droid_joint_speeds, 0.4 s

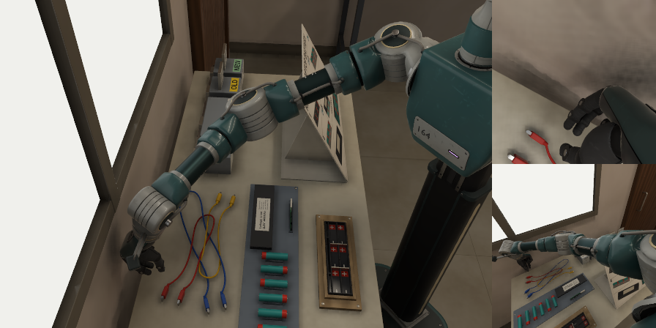R joints 64 26 -64 52 -134 84 -113, 668 -220 76, -31 19 -93, 64 -68 -36, 17, tips 15 31 125, 24 63 126, 6 63 125, -10 40 66, -21 39 60. Torso joints 740. Base. Camera 825 388 1012, -39 -58 -71, -83 55 1

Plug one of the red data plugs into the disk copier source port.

[0.00, -0.03, -0.01, -0.06, -0.01, -0.03, 0.00, 0.82, 0.000, 0.000, 0.000, 0.000, 0.000, 0.000, 0.000, 0.000, 0.000, 0.000, 0.000, 0.000, 0.000, 0.000, 0.000, 0.000, 0.000, 0.000, 0.000]
